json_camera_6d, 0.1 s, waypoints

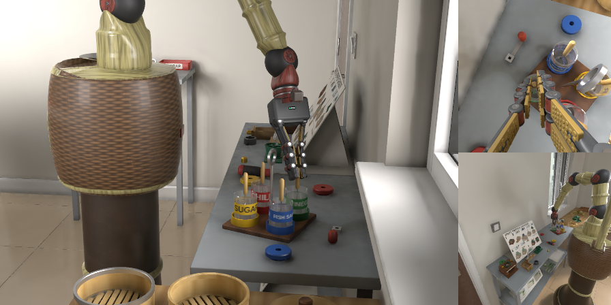R 163 47 1516, 12 97 -19, -97 7 -25, 8. Camera 603, 1 -96 -29
{"arm": {"position": [0.163, 0.047, 1.516], "rotation": [0.228, -0.216, -0.949, -0.966, 0.074, -0.249], "gripper": 0.008}}

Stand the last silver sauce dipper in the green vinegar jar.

{"arm": {"position": [0.163, 0.047, 1.516], "rotation": [0.228, -0.215, -0.950, -0.966, 0.074, -0.249], "gripper": 0.028}}
